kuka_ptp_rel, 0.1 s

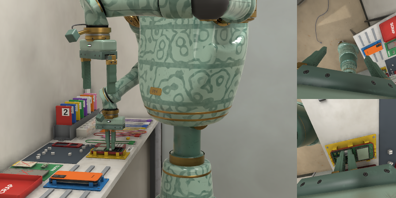R joints -44 30 -2 121 44 -84 -1, 113 -328 43, 1 0 -100, 67 -74 0, 8. L joints 90 34 -89 102 124 -109 103, 441 135 360, 0 0 -100, 0 -100 0, 110. Torso joints 499. Base. Camera 1001 1070 503, -60 -78 -16, -79 61 0

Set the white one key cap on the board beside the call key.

R: GRIP(6.3)
